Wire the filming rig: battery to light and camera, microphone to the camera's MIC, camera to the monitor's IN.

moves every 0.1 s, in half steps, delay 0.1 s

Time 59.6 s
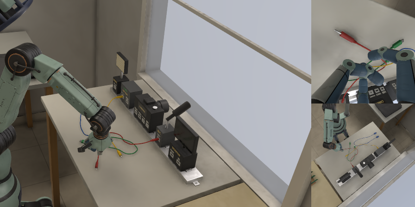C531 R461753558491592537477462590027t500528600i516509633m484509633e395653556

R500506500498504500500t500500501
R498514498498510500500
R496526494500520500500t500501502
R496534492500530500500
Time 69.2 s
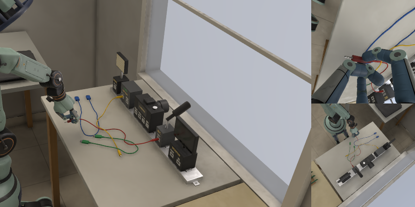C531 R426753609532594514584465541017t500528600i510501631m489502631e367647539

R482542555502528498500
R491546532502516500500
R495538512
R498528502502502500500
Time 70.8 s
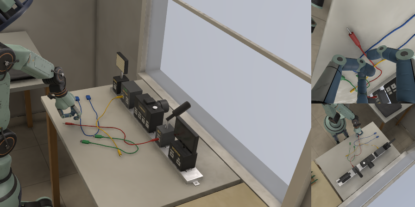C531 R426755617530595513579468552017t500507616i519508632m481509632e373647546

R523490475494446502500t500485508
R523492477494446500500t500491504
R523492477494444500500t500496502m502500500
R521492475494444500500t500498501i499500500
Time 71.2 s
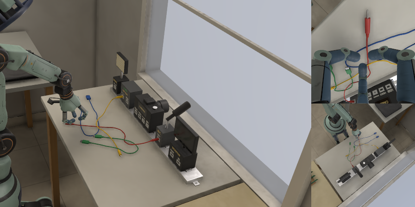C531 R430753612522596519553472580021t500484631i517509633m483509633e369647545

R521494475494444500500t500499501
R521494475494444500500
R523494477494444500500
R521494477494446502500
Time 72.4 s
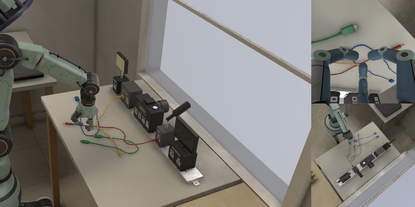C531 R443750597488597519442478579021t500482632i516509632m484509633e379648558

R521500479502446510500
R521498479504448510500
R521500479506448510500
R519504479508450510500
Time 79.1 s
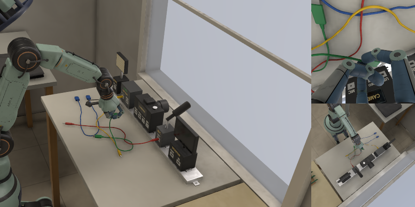C531 R471751618519596522541472587014t500528600i508501628m492501628e393653566

R521502533512554505500
R521506533512552505500
R529518535510546502500
R535528536508538500500
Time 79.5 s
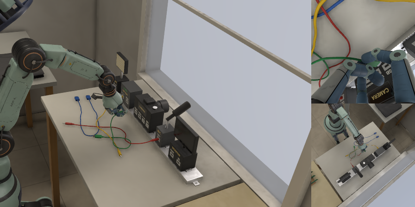C531 R476752626525595521572467561014t500528600i508501628m492501628e396655569

R531530525506524500500
R521524515
R510514504
hold
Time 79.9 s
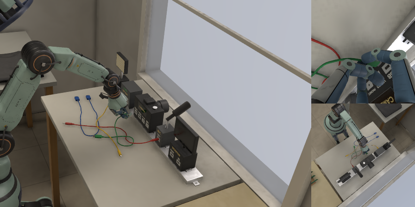C531 R483757631528594520582466545014t500528600i508501628m492501628e403659574

R500500500
hold
hold
R506494502502502502500
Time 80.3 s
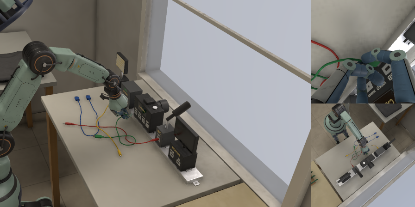C531 R483758631529594520582465545014t500528600i508501628m492501628e403659575

R514488507
R520490509500502504500
R522492511
R520494511502500500500
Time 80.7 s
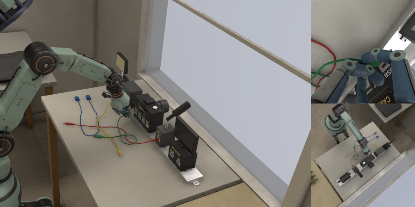C531 R486756633527594521583466544014t500528600i508501628m492501628e405660575

R518498509504500494500
R516500509506500490500
R518500509509500486500
R520500511509500482500
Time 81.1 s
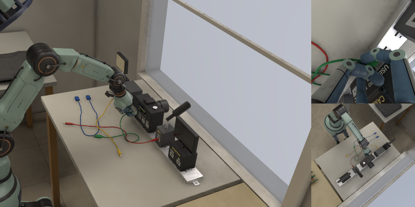C531 R489756635530593523582463543014t500528600i508498627m491499627e406661576

R522500511509500482500
R522498511509500484500
R522500511507500486500t500499499
R516502509504500492500i490504496
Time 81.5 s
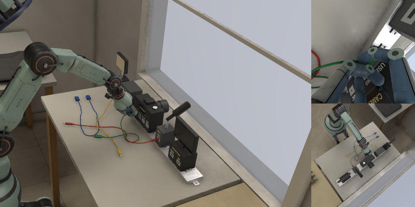C531 R492755636540587528577451540016t500528600i508495624m491495624e404660575

Rt500500501i490505497m510506497
R506498502m508504498
R498498498
R492500496t500500502
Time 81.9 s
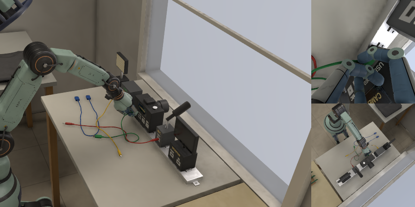C531 R492755636543585530576448539017t500528600i508494624m492494624e404660575

R488500493
R490500494
hold
hold
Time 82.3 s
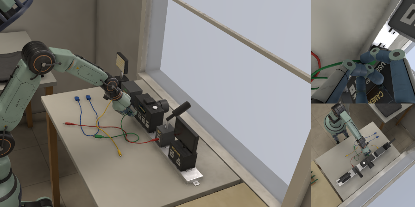C531 R491755635543585530575448539014t500528602i508499627m491499627e402659574

hold
R496488498t500477520i510509506m492511506
R494474496t500454530i512511507m490513507
R491458488498502502500t500458526i513512507m488512507
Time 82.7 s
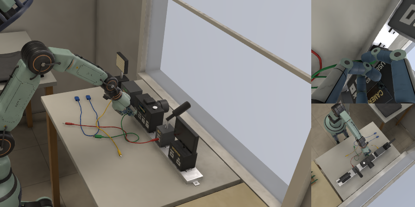C531 R490754635543585530576448540011t500518613i511502630m489502630e402658573

R485454475494502506500t500472513i507508503m492511504
R480458461488502509500i500502499m499501500
R476466451485502511500t500497501i497499499m503498499
R480476457488502509500i497498499m504496498
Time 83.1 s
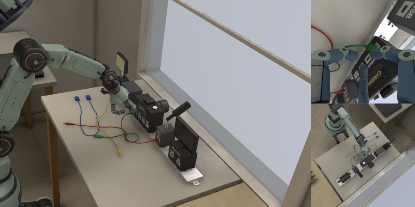C531 R486745628539589524579454541027t500482633i519511634m481513634e397655570

R487486473492502506500
R493494488
hold
R500500500
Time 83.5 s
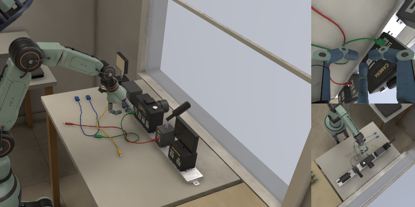C531 R483742623536591519581459543022t500481633i517510633m484510633e394653567

hold
R500500500
R500500492500508502500
R499500484502518504500
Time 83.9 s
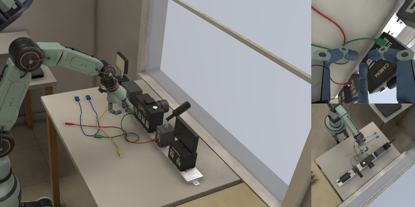C531 R483742623536591519581459542022t500481633i517510633m484509633e394653567

R497500472504530506500
R496500462504540508500
R496500456504548508500
R496500454504550506500
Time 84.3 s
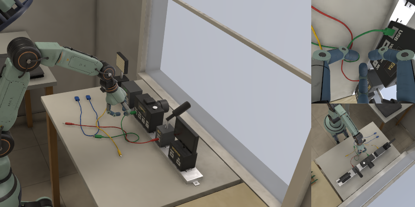C531 R483742616536593512591463520022t500481633i517510633m484509633e392653566

R496500452504550506500
R496502454504550506500
R498502454502550506500
R498504454500550506500
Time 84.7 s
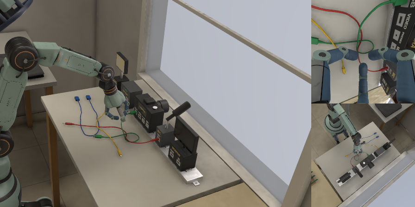C531 R482743605534594502593467483022t500481633i517510633m484509633e391652565

R496504456500550506500
R496506456498550504500
R498506456496550504500
R498508456496550504500
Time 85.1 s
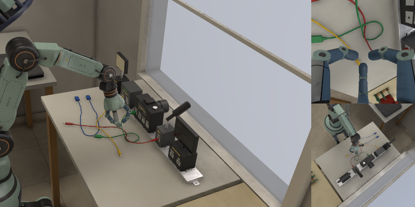C531 R481744595530595490581469450022t500481633i517510633m484509633e391652564

R498508456494550504500
R498508456494550502500
R498510456492550502500
R498512458490548500500
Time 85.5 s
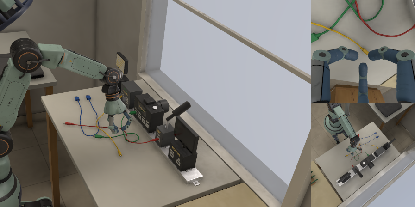C531 R480745585521595476557468424022t500481633i517510633m484509633e394653565

R498522464490542498500
R497532470492534498500
R499534482494520500500
R500528494498508500500
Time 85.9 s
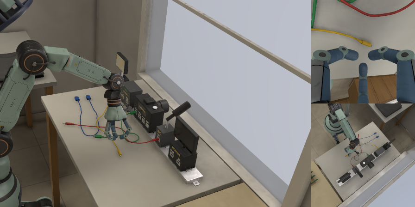C531 R479750577513593465533463413022t500481633i517510633m484509633e399655567

hold
R498504500
hold
R500500500
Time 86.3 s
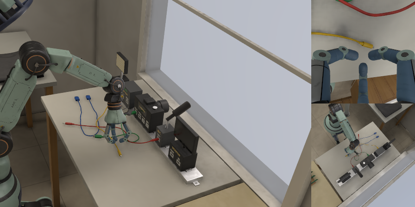C531 R479753577513593465532463413022t500481633i517510633m484509633e401656568

Rt500506504
Rt500515503
Rt500521495
Rt500526483
Rt500525481
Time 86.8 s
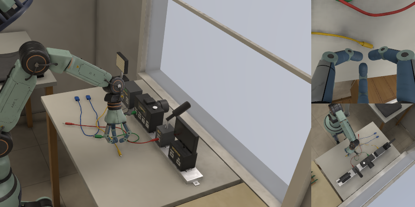C531 R479753577513593465532463413013t500494635i517510633m484509633e401656568

Rt500522479
Rt500517480
hold
hold
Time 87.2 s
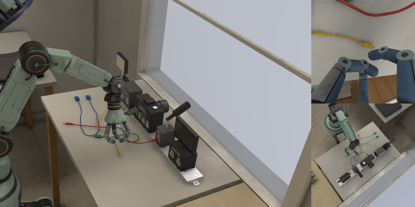C531 R479753577513593465532463413025t500523610i517510633m484509633e401656568

hold
R504512500t500500498
R506526500t500500499
R508540500
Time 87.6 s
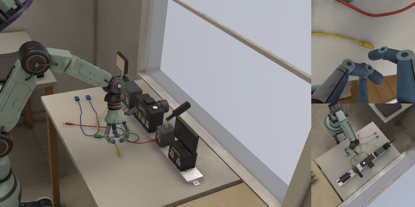C531 R479754577513593465532463413028t500528602i517510633m484509633e401657568

R508548500t500501501
R504542500
R500530500
R500514500t500499498
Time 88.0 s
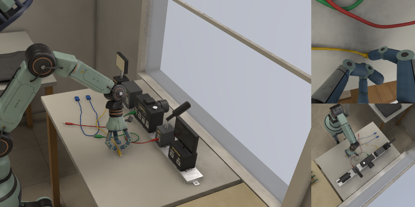C531 R481763577513593465532463413029t500528602i517510633m484509633e406659570

hold
hold
hold
Ri493496502m507496502
R500500500498500500500i489493493m511494493
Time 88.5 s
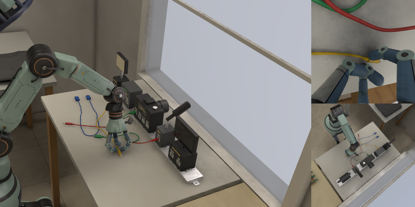C531 R481765577513593465532463413028t500528600i517510633m484509633e406660570

Rt500501501i488493491m512493491
Rt500501502i489493491m511493491
Ri488496490m512496490
Ri487498490m513498490
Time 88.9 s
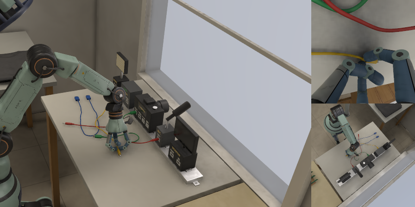C531 R481765577513592464532462413018t500528602i511503630m490502629e407660570

Rt500499498m513500490
Rm510503494
Rm508501494
hold
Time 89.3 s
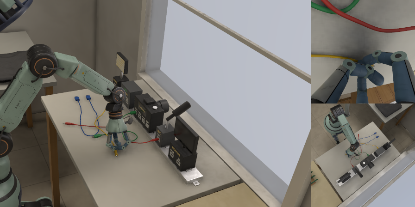C531 R481765577513592464532462413011t500528600i506504626m494500625e407660570

hold
hold
Rt500501501
R500496500t500480522i510505507m490509508
R500486500t500458530m489509508
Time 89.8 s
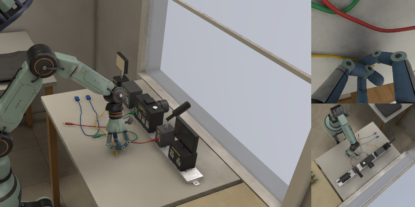C531 R481765577513592464532462413011t500528600i506504626m494500625e407660570

R498470502t500461525
R492454504t500474514m495504503
R490450504502500500500t500487506
R490462504t500493503
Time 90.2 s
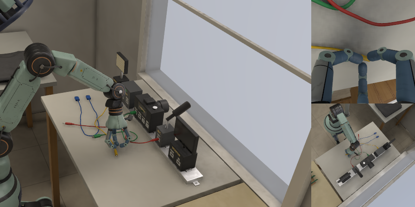C531 R480759577513592464532462413015t500488630i515509632m484508632e404658569

R492476502i501500500
hold
hold
hold
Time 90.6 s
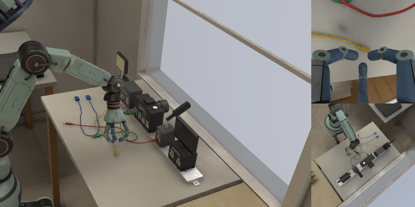C531 R478753578513593465532463413021t500481633i516509632m484509633e400656568

Rt500513505
Rt500516502
Rt500522492
Rt500525481
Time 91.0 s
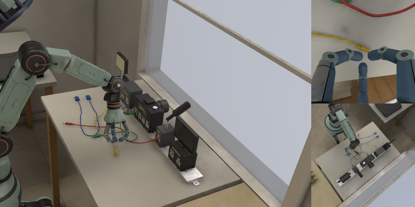C531 R478753578513593465532463413013t500494636i516509632m484509633e400656568

Rt500524480
Rt500521478
Rt500515482
hold
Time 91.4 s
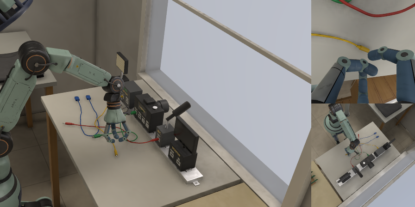C531 R478753578513593465532463413024t500522611i516509632m484509633e400656568

hold
R498512500500504500500t500501497
R496524498500510500500
R496540498500514500500
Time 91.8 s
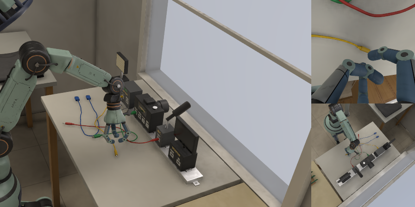C531 R478755578512593465530463412028t500528602i516509632m484509633e401656568

R496550498498516500500t500500501
R498544498498512500500
R498532498
R500516500
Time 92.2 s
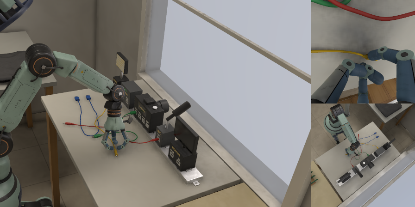C531 R477764577509592463522462410028t500528602i516509632m484509633e405659570

Rt500500498
R500500500t500500497
hold
Ri493496502m507496502
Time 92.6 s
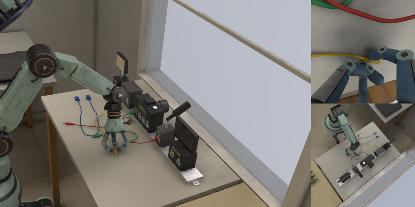C531 R477765577509592463522462410028t500528600i516509632m484509633e406660571

Ri492496500m508496499
Rt500500501i488493491m512494491
Rt500500502i488493491m512493491
Ri489494490m511494490
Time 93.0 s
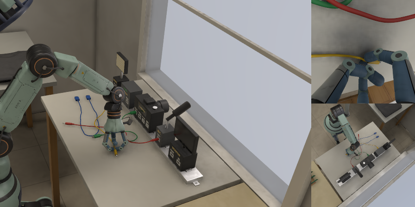C531 R477765577509592463522462410016t500528600i509504631m491504631e406660571

Rt500500502i488496490m512496490
Ri487498490m513499490
Rt500500499i487500491
Rt500499497
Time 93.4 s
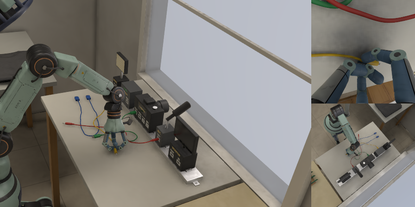C531 R477765577509592463522462410014t500528601i508501628m492501628e406660571

Ri489500493m511500493
hold
hold
R500486500
R500472502502498500500
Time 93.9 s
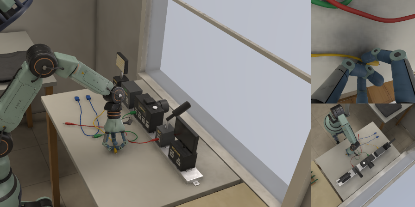C531 R477765577509592463522462410014t500527599i508501628m492501628e406660571

R497456512504494500500
R493446526506488502500
R484454551510476504500
R477472575514462505500
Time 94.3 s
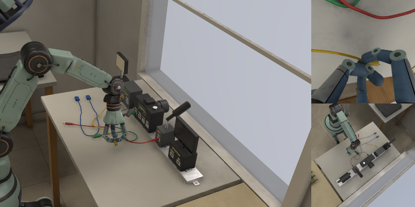C531 R476755581510594467528465411014t500527599i508501628m492501628e402657569

R474484589518454503500
R472486595520450501500
R470486597518450499500
R472486597516450497500
